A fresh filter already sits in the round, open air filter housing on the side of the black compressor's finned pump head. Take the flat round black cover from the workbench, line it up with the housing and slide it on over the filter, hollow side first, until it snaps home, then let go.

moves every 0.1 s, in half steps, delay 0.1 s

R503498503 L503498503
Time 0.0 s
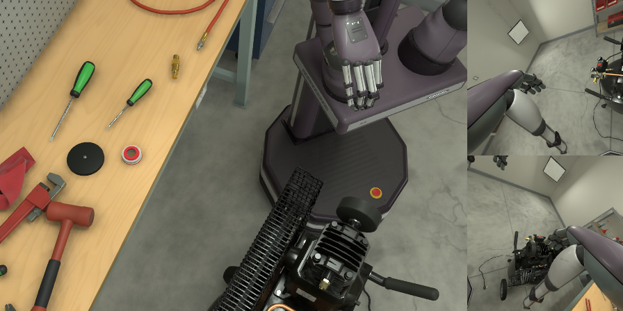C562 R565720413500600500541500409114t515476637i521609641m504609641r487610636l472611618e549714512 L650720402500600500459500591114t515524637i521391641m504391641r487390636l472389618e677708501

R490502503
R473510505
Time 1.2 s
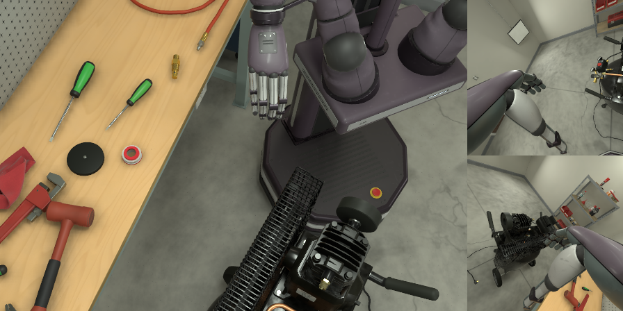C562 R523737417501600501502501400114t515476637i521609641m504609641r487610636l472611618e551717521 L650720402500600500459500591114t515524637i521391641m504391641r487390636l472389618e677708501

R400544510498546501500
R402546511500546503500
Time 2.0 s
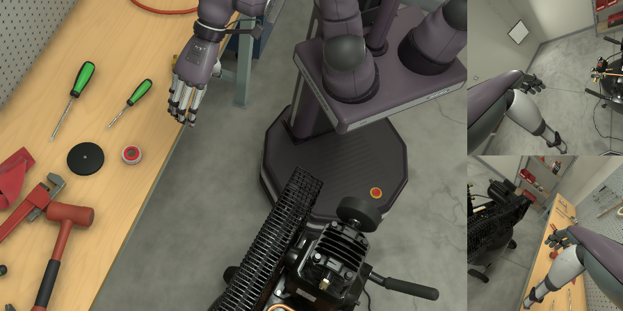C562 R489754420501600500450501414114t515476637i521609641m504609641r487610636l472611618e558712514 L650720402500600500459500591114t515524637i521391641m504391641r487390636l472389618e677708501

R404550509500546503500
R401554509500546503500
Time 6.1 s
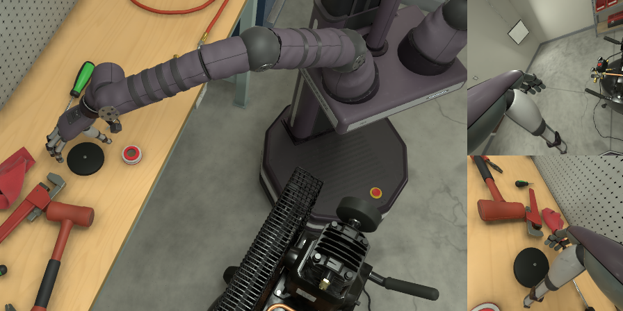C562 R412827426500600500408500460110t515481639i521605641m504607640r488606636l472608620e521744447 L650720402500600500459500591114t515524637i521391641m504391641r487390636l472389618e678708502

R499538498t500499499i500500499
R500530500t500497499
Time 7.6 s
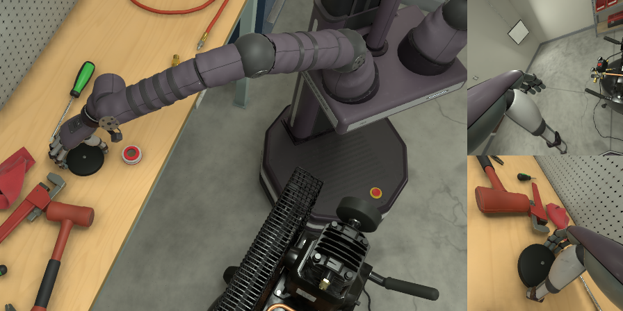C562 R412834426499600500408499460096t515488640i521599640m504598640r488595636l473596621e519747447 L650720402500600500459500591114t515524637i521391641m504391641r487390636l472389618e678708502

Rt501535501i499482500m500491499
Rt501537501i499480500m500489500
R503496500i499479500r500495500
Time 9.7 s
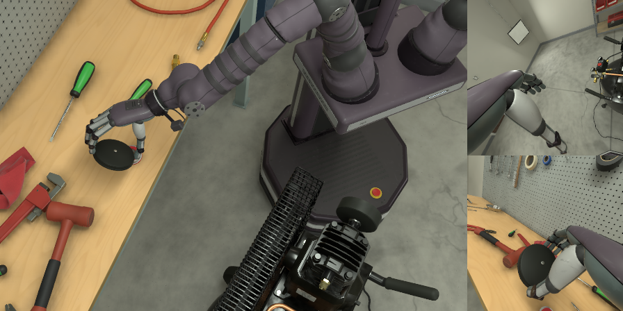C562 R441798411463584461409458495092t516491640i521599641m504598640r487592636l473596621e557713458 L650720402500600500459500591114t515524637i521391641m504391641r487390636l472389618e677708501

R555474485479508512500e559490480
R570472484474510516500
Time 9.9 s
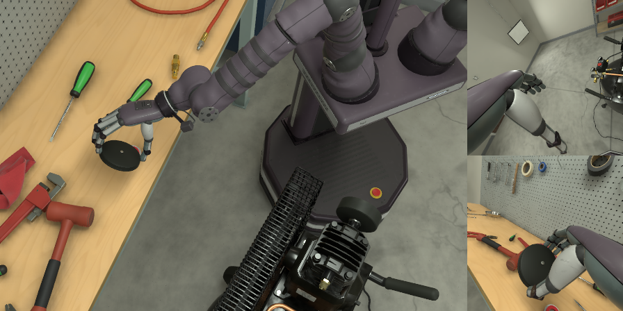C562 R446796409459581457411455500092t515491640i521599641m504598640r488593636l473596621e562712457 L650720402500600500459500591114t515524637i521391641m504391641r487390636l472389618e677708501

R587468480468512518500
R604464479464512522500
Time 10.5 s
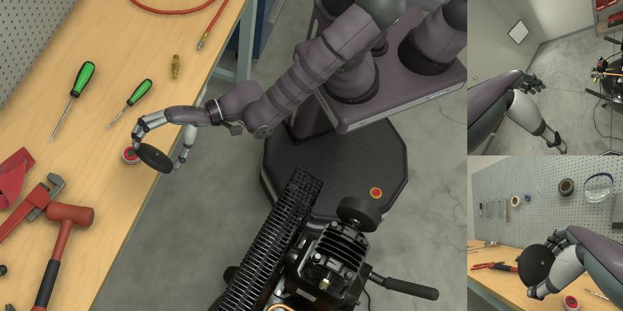C562 R471786403441554440422443525092t515491640i521599641m504598640r488593636l473596621e585712451 L650720402500600500459500591114t515524637i521391641m504391641r487390636l472389618e677708501

R631476482457506520500e569504502
R635478484457504517500e568504506
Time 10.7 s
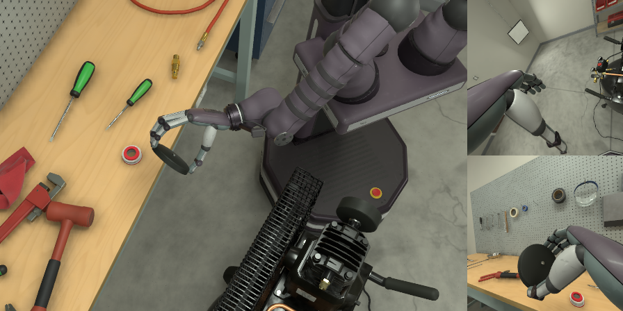C562 R482783401436542436427441534092t515491640i521599641m504598640r488593636l473596621e592712451 L650720402500600500459500591114t515524637i521391641m504391641r487390636l472389618e677708501

R636480486460500515500e568506506
R638484487462498511500e567508512
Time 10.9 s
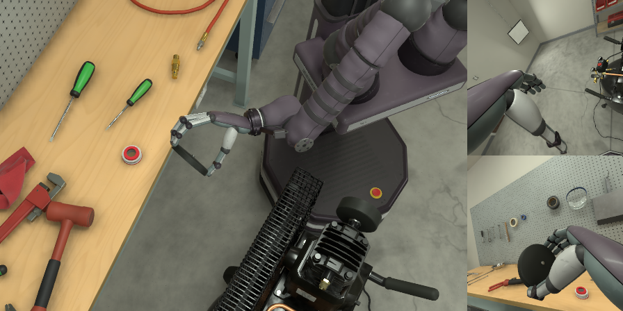C562 R493781399434531432430443542092t515491640i521599641m504598640r488593636l473596621e598712452 L650720402500600500459500591114t515524637i521391641m504391641r487390636l472389618e677708501

R637486490464496509500e565508516
R639488492464496507500e564508525
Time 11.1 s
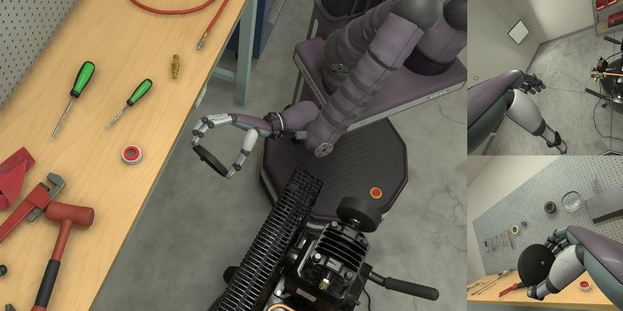C562 R505779398434521428431445548092t515491640i521599641m504598640r488593636l473596621e604713453 L650720402500600500459500591114t515524637i521391641m504391641r487390636l472389618e677708501

R637490493466494502500t501534500m501488499r500496500e561506533
R638492495467492498500e557504541
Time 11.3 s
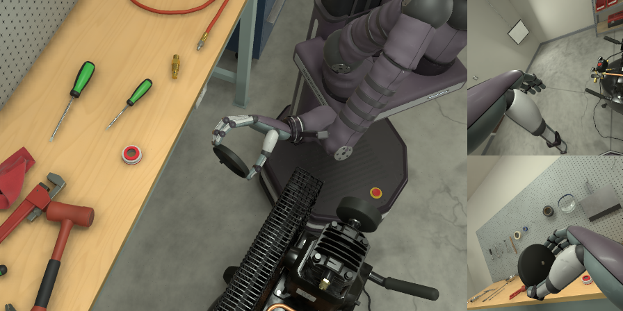C562 R516778397434512426432449553092t515491640i521599641m504598640r487593636l473596621e609714456 L650720402500600500459500591114t515524637i521391641m504391641r487390636l472389618e677708501

R637494496471490496500
R638496497472488492500
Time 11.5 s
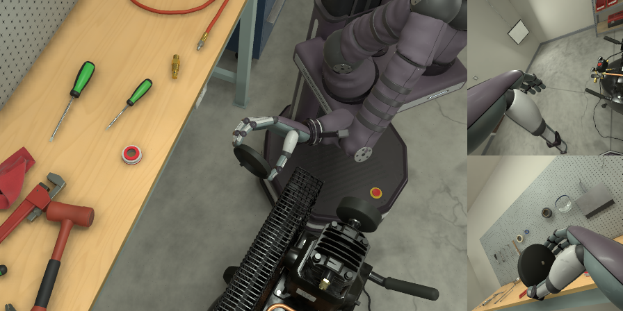C562 R528776396436505423430455555092t515491640i521599641m504598640r487593636l473596621e614714460 L650720402500600500459500591114t515524637i521391641m504391641r487390636l472389618e677708501

R638498497475488489500
R639502499477488485500
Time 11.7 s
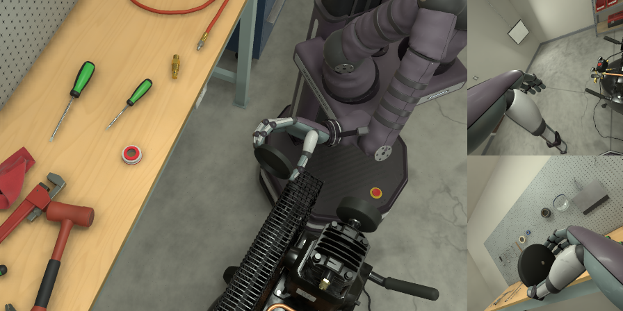C562 R540776396439501421427461556092t515491640i521599641m504598640r487593636l473596621e618714465 L650720402500600500459500591114t515524637i521391641m504391641r487390636l472389618e677708501

R638504500479488484500
R639508499481488480500
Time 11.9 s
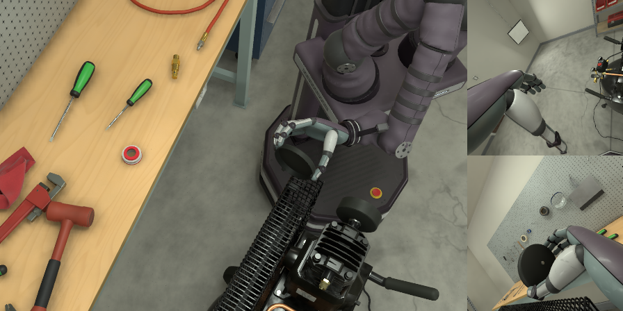C562 R552776396441498419424468556092t515491640i521599641m504598640r487593636l473596621e621714470 L650720402500600500459500591114t515524637i521391641m504391641r487390636l472389618e677708501

R638512497484488477500
R638518497485488476500
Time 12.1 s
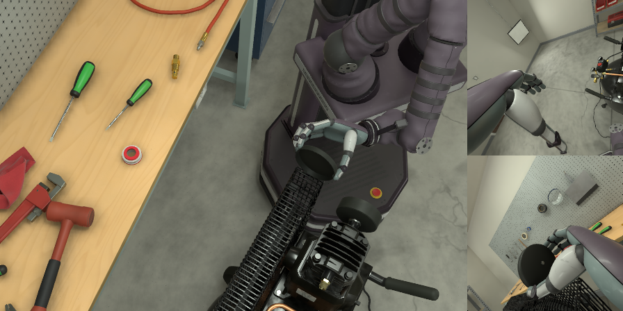C562 R564776396444496417420476555092t515491640i521599641m504598640r487593636l473596621e622713474 L650720402500600500459500591114t515524637i521391641m504391641r487390636l472389618e677708501

R635524494487488475500
R623532489491488476500
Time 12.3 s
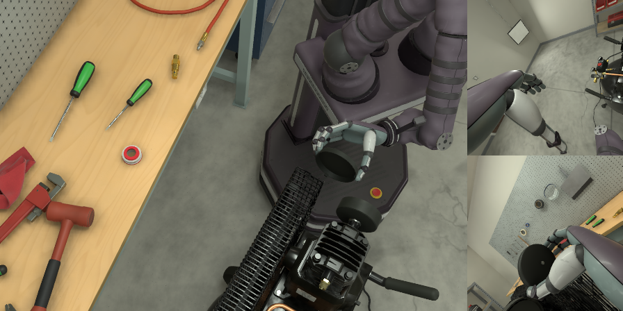C562 R575778395446496416417484554092t515491640i521599641m504598640r487593636l473596621e625714477 L650720402500600500459500591114t515524637i521391641m504391641r487390636l472389618e677708501

R607538482492490478500
R575542474495492481500
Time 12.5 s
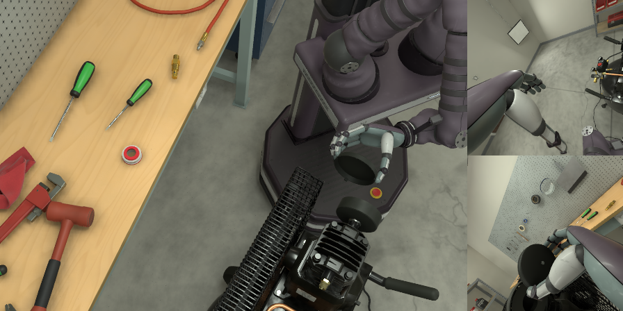C562 R585781394448497414415491552092t515491640i521599641m504598640r487593636l473596621e628716478 L650720402500600500459500591114t515524637i521391641m504391641r487390636l472389618e677708501

R547542469497494484500
R520536471498494488500
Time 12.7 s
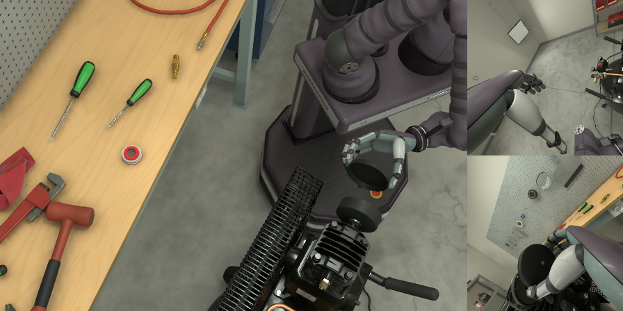C562 R590785391450498414414496550092t515491640i521599641m504598640r487593636l473596621e631718476 L650720402500600500459500591114t515524637i521391641m504391641r487390636l472389618e677708501

R504528476500496490500
R496516485
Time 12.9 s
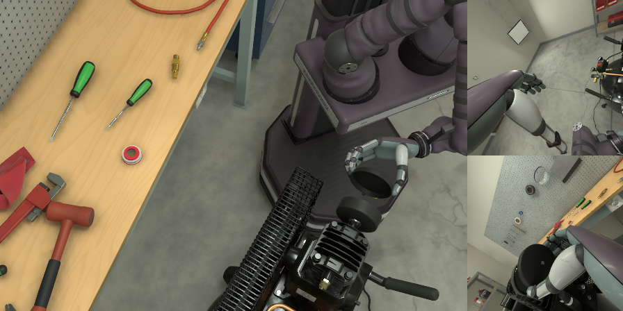C562 R591788389451499413413499549092t515491640i521599641m504598640r487593636l473596621e632719474 L650720402500600500459500591114t515524637i521391641m504391641r487390636l472389618e677708501

R495508491
R497504497
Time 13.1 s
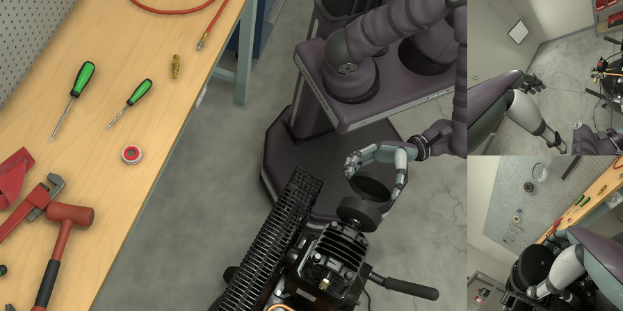C562 R591789387451500413413500549092t515491640i521599641m504598640r487593636l473596621e632719473 L650720402500600500459500591114t515524637i521391641m504391641r487390636l472389618e677708501

R500500500500498500500
hold
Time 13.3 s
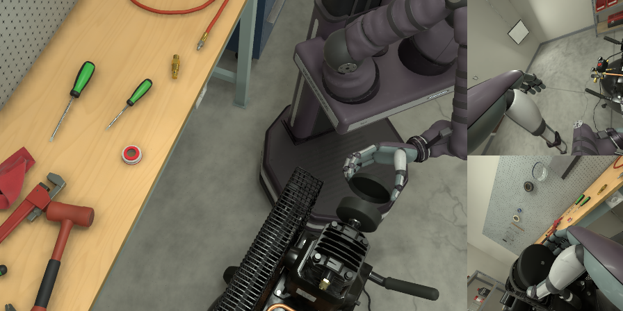C562 R591789387451500413413500549092t515491640i521599641m504598640r487593636l473596621e632720473 L650720402500600500459500591114t515524637i521391641m504391641r487390636l472389618e677708501

hold
hold
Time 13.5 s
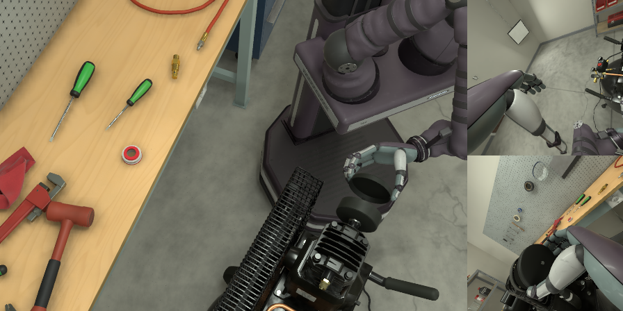C562 R591789387452500412412500548092t515491640i521599641m504598640r487593636l473596621e632720473 L650720402500600500459500591114t515524637i521391641m504391641r487390636l472389618e677708501

hold
R498500501
R497500503
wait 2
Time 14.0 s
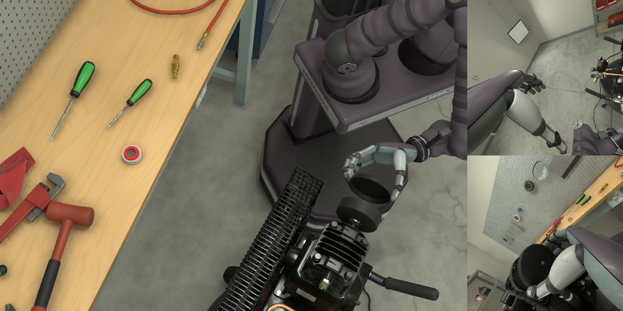C562 R590789387452500412412500548092t515491640i521599641m504598640r487593636l473596621e632720473 L650720402500600500459500591114t515524637i521391641m504391641r487390636l472389618e677708501

hold
R494500489
R486500477
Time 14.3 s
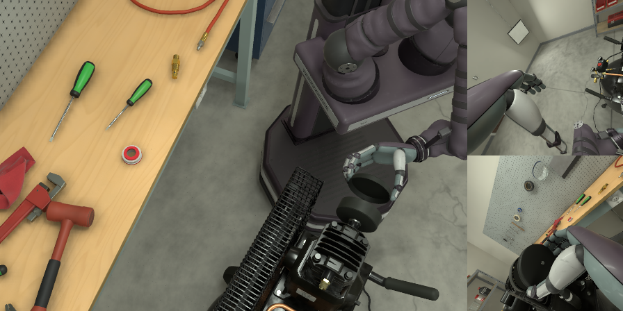C562 R590789387452500412412500548092t515491640i521599641m504598640r487593636l473596621e632720472 L650720402500600500459500591114t515524637i521391641m504391641r487390636l472389618e677708501

R482500466
R479500463
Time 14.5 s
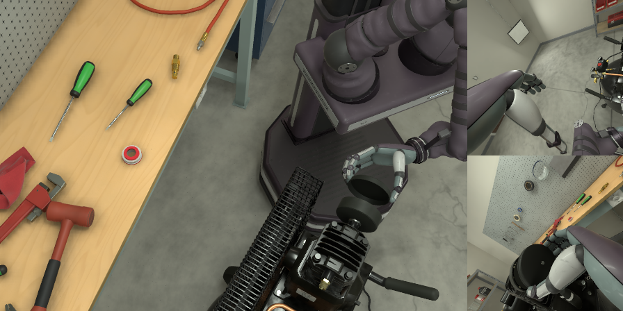C562 R589790385452500412412500548092t515491640i521599641m504598640r487593636l473596621e633720470 L650720402500600500459500591114t515524637i521391641m504391641r487390636l472389618e677708501

R482500466
R484500472
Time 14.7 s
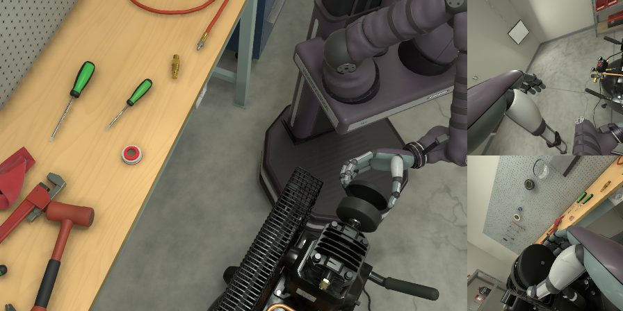C562 R587790381452500413413500548092t515491640i521599641m504598640r487593636l473596621e633721468 L650720402500600500459500591114t515524637i521391641m504391641r487390636l472389618e677708501

R486498477
R489498481
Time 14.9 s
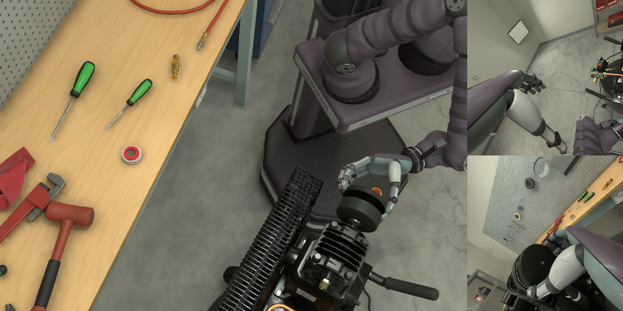C562 R586790379452500413413500548092t515491640i521599641m504598640r487593636l473596621e633722466 L650720402500600500459500591114t515524637i521391641m504391641r487390636l472389618e677708501

R490498485
R493500488
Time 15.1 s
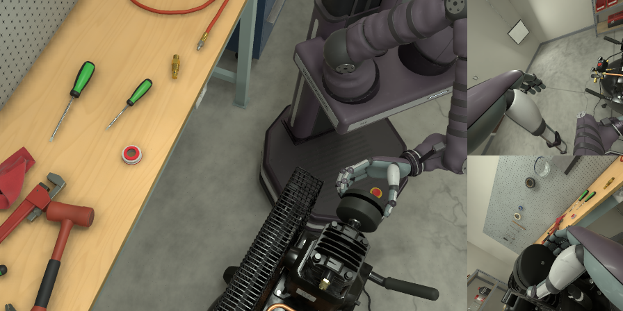C562 R585790377452500412412500548092t515491640i521599641m504598640r487593636l473596621e633722465 L650720402500600500459500591114t515524637i521391641m504391641r487390636l472389618e677708502

R494498492
R495498494
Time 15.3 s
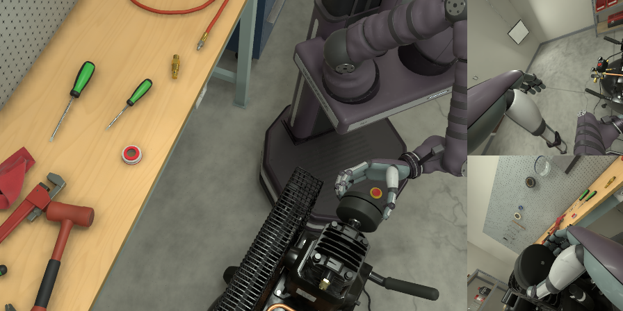C562 R584790376452500412412500548092t515491640i521599641m504598640r487593636l473596621e633722464 L650720402500600500459500591114t515524637i521391641m504391641r487390636l472389618e677708502

R495498494
R495498494
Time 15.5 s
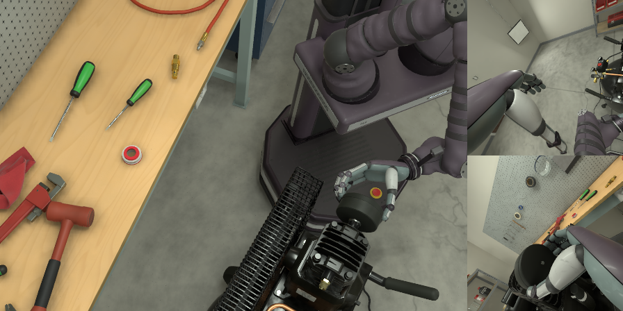C562 R584790375452500412412500548092t515491640i521599641m504598640r487593636l473596621e633722464 L650720402500600500459500591114t515524637i521391641m504391641r487390636l472389618e677708502

hold
hold
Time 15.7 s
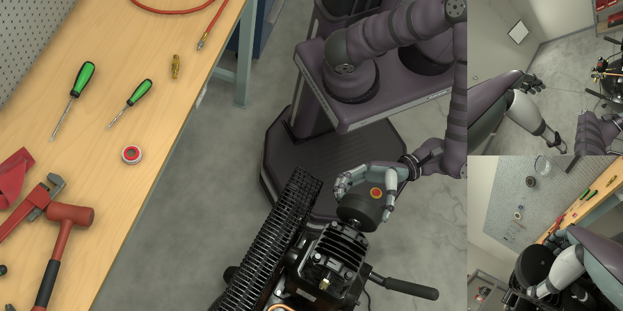C562 R584790375451500413413500549092t515491640i521599640m504598640r487592636l473596621e633722464 L650720402500600500459500591114t515524637i521391641m504391641r487390636l472389618e677708502

hold
hold
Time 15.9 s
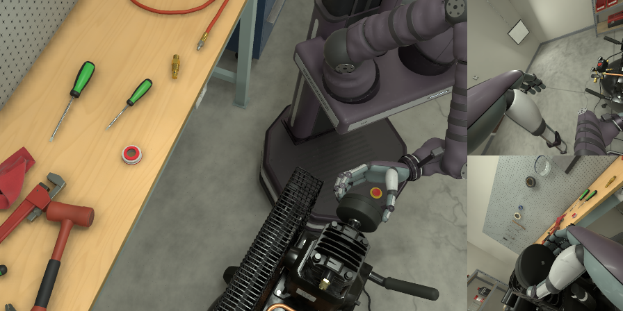C562 R584790375451500413413500549092t515491640i521599640m504598640r487592636l473596621e633722464 L650720402500600500459500591114t515524637i521391641m504391641r487390636l472389618e677708501

R498500504
R500500510
R502500512
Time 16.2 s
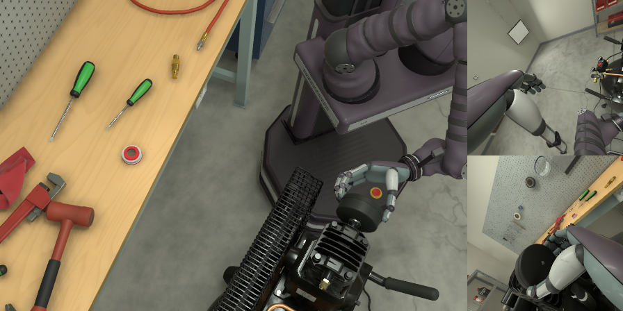C562 R584790375451500413413500549092t515491640i521598641m504598640r487592636l473596621e633722464 L650720402500600500459500591114t515524637i521391641m504391641r487390636l472389618e677708501

hold
hold
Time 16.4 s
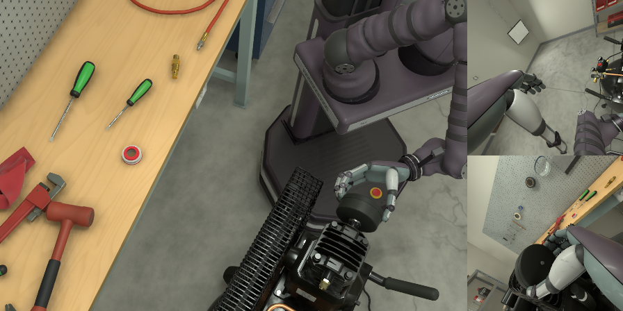C562 R584790375451500413413500549092t515491640i521598641m504598640r487592636l473596621e633722464 L650720402500600500459500591114t515524637i521391641m504391641r487390636l472389618e677708501

Rt501534500i498479500r501498500
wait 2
R501498507t500517502i499489501m500494500r500499500
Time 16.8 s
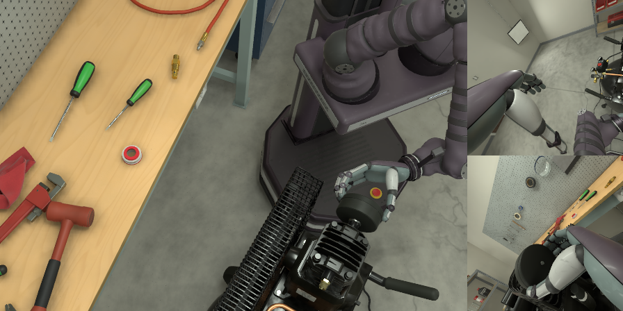C562 R584790375451500413413500549093t516490640i521598641m504598640r488592636l473596621e633722464 L650720402500600500459500591114t515524637i521391641m504391641r487390636l472389618e677708501

R499498506t499500500i501500500m500500501r499500500
Rt500498500i500502500m500502500r500502500l500502500
R501498507t500497501i500504500m500504500r500504500l500505500
